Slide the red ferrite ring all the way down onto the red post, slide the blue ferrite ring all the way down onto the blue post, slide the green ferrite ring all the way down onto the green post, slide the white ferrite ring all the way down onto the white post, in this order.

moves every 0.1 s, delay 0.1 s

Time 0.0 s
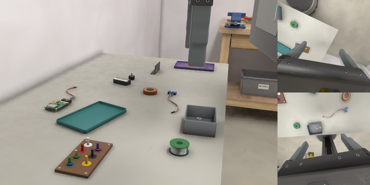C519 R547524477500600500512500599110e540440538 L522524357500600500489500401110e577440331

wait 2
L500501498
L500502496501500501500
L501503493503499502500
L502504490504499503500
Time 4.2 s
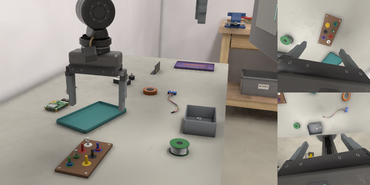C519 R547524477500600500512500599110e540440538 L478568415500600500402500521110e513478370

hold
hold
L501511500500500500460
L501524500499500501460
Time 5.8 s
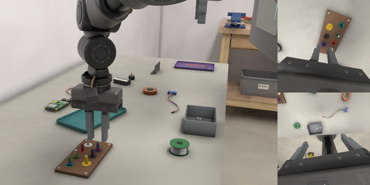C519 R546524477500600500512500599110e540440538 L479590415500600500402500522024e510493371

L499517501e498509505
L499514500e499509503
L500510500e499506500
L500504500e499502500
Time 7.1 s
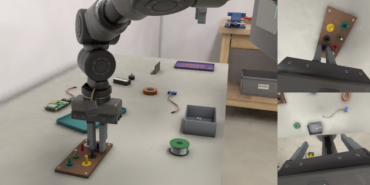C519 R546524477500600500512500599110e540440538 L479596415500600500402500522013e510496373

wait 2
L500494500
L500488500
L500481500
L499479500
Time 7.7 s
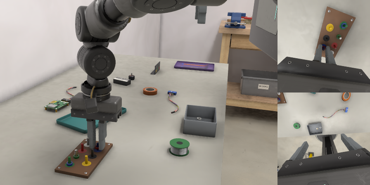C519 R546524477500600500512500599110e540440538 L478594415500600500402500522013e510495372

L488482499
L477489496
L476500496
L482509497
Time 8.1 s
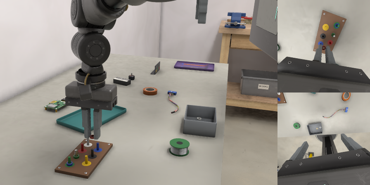C519 R547524477500600500512500599110e540440538 L473587414500600500402500522013e509491375

L491509498
L497504500
hold
hold
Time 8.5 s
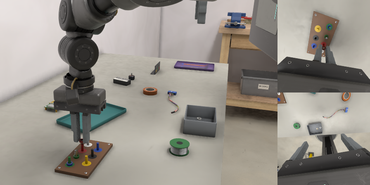C519 R546524477500600500512500599110e540440538 L469590414500600500402500522013e509493376

hold
hold
L500501500
L500503500
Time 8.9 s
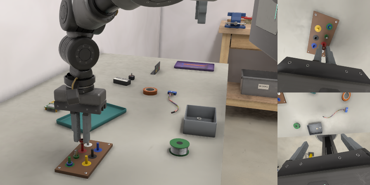C519 R546524477500600500512500599110e540440538 L469590414500600500402500522013e509493376

L500505500
L500505500
L500506500
L501506500
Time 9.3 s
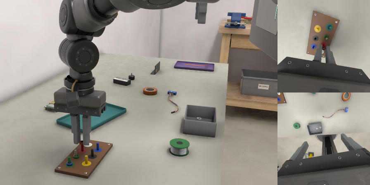C519 R546524477500600500512500599110e540440538 L469591414500600500402500522013e509494376

L501506500
L500506500
L500506500
L500506500
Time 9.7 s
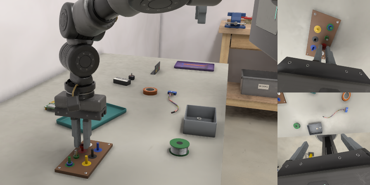C519 R546524477500600500512500599110e540440538 L469594414500600500402500522013e509496377

L500505500
L500504500
hold
hold
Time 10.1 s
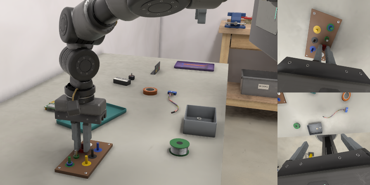C519 R546524477500600500512500599110e540440538 L469596414500600500402500522013e508497377

hold
L500500500500500500511
hold
hold
hold
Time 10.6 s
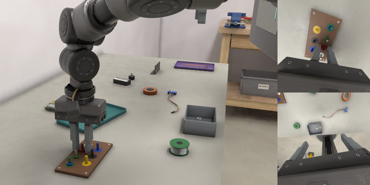C519 R546524477500600500512500599110e540440538 L469596414500600500402500522024e508498377

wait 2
L500495500
L500490500
L500484500
L500481499e501484496
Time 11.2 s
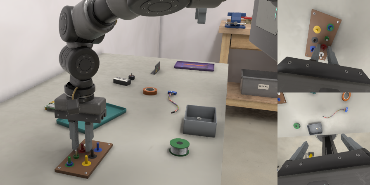C519 R546524477500600500512500599110e540440538 L469595414500600500402500522024e509497377

L498481491
L495484480
L491492469
L490499463
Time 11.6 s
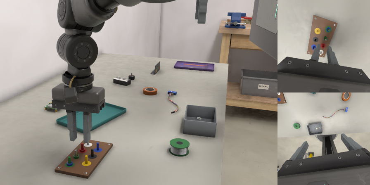C519 R547524477500600500512500599110e539440537 L468588411500600500402500522024e510491374

L492507470
L495510482
L498508494
L499504499
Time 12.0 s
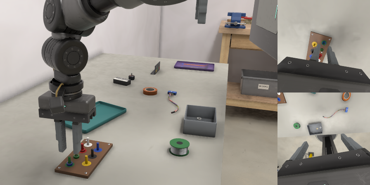C519 R546524477500600500512500599110e539440537 L465590399500600500402500522024e511493369

L500501500
hold
hold
L500505500
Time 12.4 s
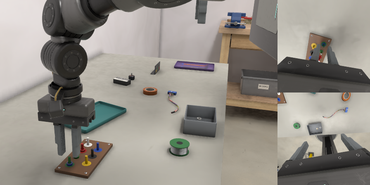C519 R546524477500600500512500599110e539440537 L465590399500600500402500522024e511493369

L500511500
L500515500
L500513500
L501509500
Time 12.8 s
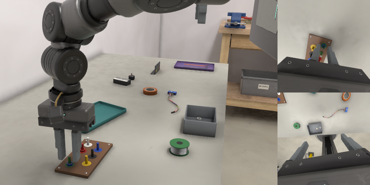C519 R546524477500600500512500599110e539440537 L465594398500600500402500522024e511495370

L500505500
hold
hold
hold
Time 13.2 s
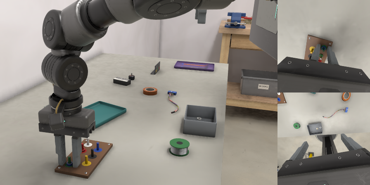C519 R546524477500600500512500599110e539440537 L465597398500600500402500522024e511497370

L500500500500500500483
hold
hold
hold
hold
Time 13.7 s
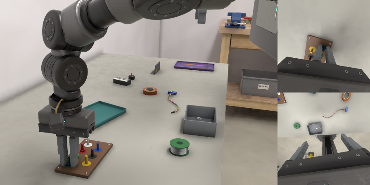C519 R546524477500600500512500599110e539440537 L465597398500600500402500522013e511497370

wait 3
L501494500
L501487500
L500481500
L501479503
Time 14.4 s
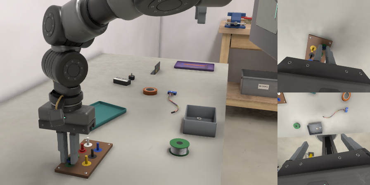C519 R546524477500600500512500599110e539440537 L465592398499600500402500522013e511495369

L509481512
L518485523
L527493533
L531500537e498499506
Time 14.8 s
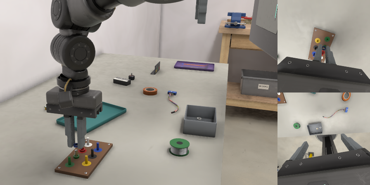C519 R546524477500600500512500599110e539440537 L470587404499600500402499522013e512491368

L525507530e497502508
L516511520
L507509510
hold
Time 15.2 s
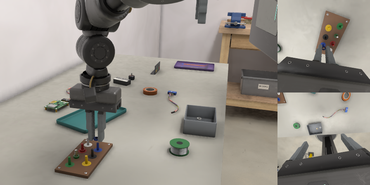C519 R547524477500600500512500599110e540440538 L478589415500600499402500522013e511492371

L501501500
hold
hold
hold
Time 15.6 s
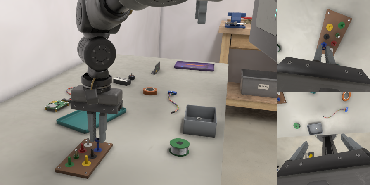C519 R546524477500600500512500599110e540440538 L479590415500600500402500522013e510493371

L500502500
L500503500
L500505500
L500505500
L500506500
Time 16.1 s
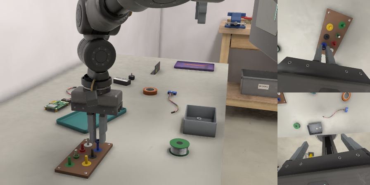C519 R546524477500600500512500599110e540440538 L479592415500600500402500522013e510494372

L500505500
L500506500
L500506500
L500506500
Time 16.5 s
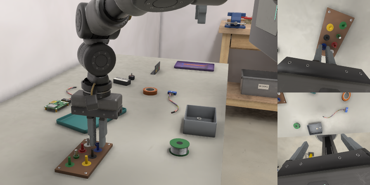C519 R546524477500600500512500599110e540440538 L479594415500600500402500522013e510495372

L500505501
L500505501
L500504500
hold
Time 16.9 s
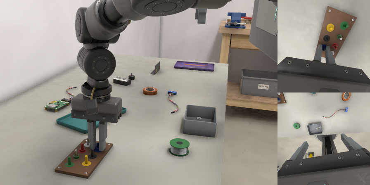C519 R546524477500600500512500599110e540440538 L479596415500600500402500522013e510497372

L500501500
hold
hold
L501500500500500500511
hold
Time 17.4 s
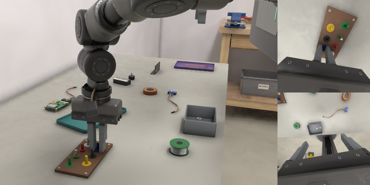C519 R546524477500600500512500599110e540440538 L479597415500600500402500522013e510497372

L500500500
hold
hold
hold
L500494500
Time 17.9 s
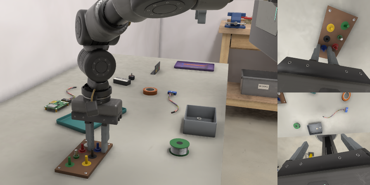C519 R546524477500600500512500599110e540440538 L479597415500600500402500522024e510497372

L500489500
L500483500
L500481499
L493481494
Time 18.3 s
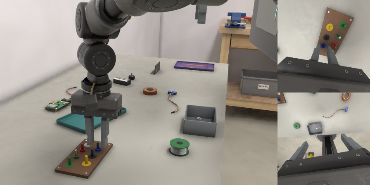C519 R546524477500600500512500599110e540440538 L479592415500600500402500522024e510495372

L485484488
L477492482
L473500479
L479507483
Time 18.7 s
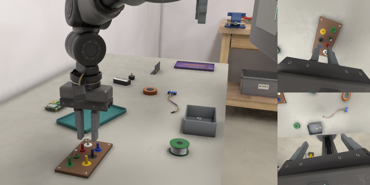C519 R547524477500600500512500599110e540440538 L472587410500600500402500522024e511491371

L488511489
L495508496
L498503499
hold
